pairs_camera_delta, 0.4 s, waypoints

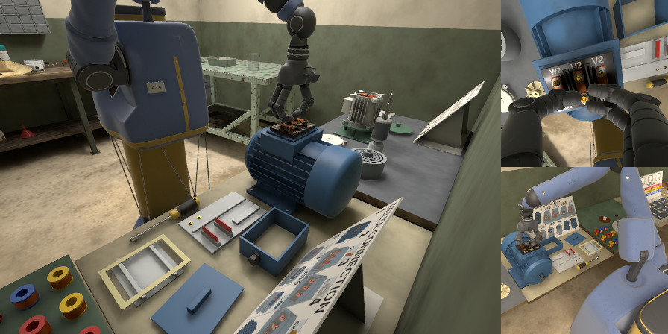R 128 -153 790, -3 86 51, -87 23 -44, 9, tips 0 -16 159, 15 15 160, -15 15 160. Camera 534, 2 -86 -51

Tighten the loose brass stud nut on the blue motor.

position x=+4 y=-3 z=+5 rotation rx=+1.5 ry=-43.7 rz=-25.6 thumb thumb_x=+0 thumb_y=+0 thumb_z=+0 index index_x=+0 index_y=-1 index_z=+0 middle middle_x=+0 middle_y=+0 middle_z=+0
